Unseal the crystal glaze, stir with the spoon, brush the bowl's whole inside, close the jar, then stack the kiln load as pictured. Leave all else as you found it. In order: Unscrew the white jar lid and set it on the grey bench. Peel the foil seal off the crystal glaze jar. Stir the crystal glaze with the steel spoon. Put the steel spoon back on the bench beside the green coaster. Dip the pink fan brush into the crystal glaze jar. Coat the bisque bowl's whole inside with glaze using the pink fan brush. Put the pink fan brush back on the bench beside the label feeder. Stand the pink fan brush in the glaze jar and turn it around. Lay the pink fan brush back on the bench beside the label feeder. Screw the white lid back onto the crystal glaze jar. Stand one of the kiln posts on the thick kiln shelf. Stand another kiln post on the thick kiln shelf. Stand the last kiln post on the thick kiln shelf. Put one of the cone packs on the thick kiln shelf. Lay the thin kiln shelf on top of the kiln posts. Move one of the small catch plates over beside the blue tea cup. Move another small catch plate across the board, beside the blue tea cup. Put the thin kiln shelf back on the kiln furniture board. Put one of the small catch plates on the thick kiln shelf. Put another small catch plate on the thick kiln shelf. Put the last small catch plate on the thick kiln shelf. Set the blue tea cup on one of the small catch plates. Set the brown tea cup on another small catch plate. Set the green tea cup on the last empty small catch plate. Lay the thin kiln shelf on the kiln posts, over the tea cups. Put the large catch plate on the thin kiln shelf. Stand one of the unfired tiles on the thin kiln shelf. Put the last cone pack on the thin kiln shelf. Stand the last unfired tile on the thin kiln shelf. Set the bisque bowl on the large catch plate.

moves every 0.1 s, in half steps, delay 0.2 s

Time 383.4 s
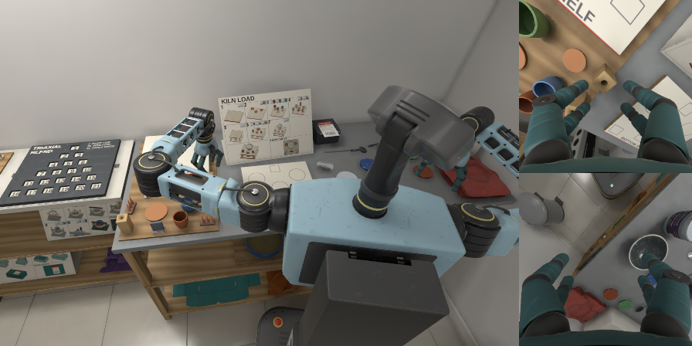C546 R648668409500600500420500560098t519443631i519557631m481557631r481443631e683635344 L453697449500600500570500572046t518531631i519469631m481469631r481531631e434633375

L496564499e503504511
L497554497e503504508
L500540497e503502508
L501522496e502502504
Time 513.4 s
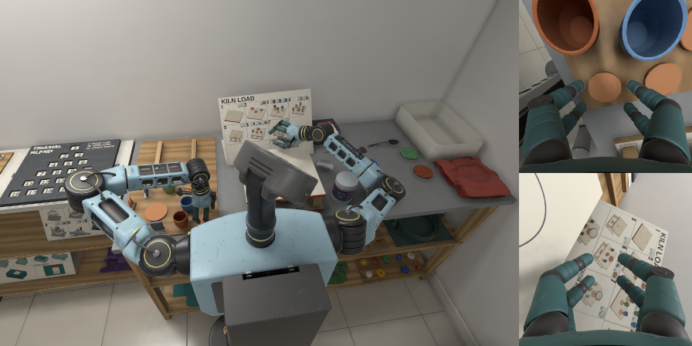C546 R520688487427546551459411522032t519476631i519525631m481524631r481476631e605679399 L453719407500600500511500599056t519536631i519464631m481465631r481536631e387647371

L493440510490456475500t500488500i500512500m500512500r500488500
L490426518487440467500t500488500r500488500
L488434519485434465500t500498500i500504500m500504500r500496500
L489440525484432464500t500495499i500509498m500509498r500491498
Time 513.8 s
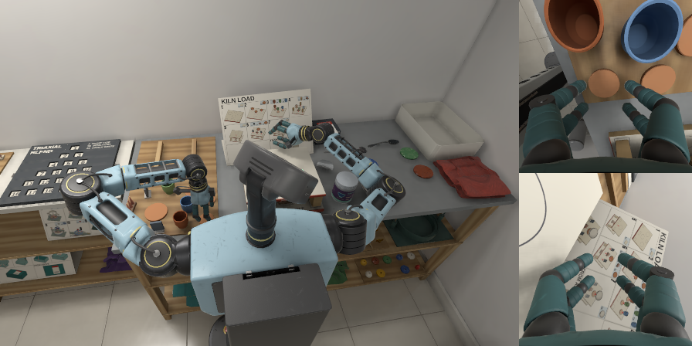C546 R520688487427546551459411522032t519476631i519525631m481524631r481476631e606679399 L452712409510599497495504600041t519528631i519471631m481471631r481529631e384647366

L489446528485432463500t500499500i500501500m500502500r500498500e479510460
L488448532485434463500t500495499i500506499m500506499r500494499e481510461
L485452535485434463500t500500501i500500501m500500501r500500501e482512463
L484456539485434463500t500497499i500506499m500506499r500494499e484512464
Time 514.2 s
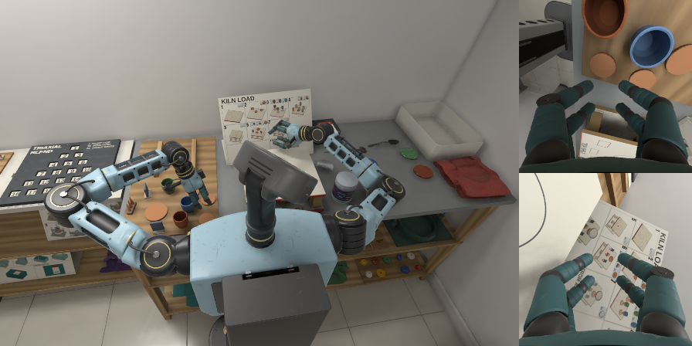C546 R520688487427546551459411522032t519476631i519525631m481524631r481476631e606679399 L451700414536593497453521586030t519523630i519477630m481478630r481522630e380649358

L482460541485434463500t500501501i500499501m500498501r500502501
L483464543485434463500
L483468546485434463500i500497501
L481472548485434463500
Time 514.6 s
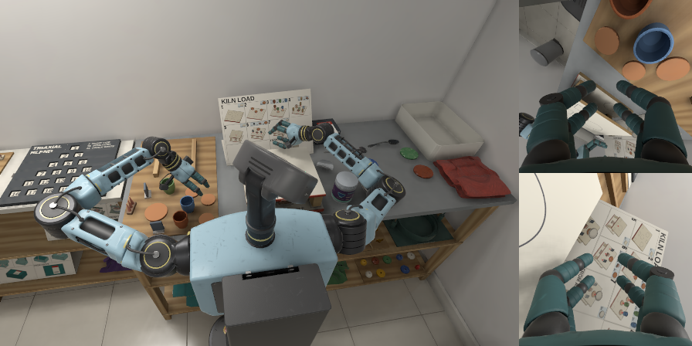C546 R520688487427546551459411522032t519476631i519525631m481524631r481476631e606679399 L448693421554584507431539561027t519522631i519480630m481480630r481520630e377651352

L483476549485434463500
L482478551485434463500
L483482552485434463500
L483486552487434464500
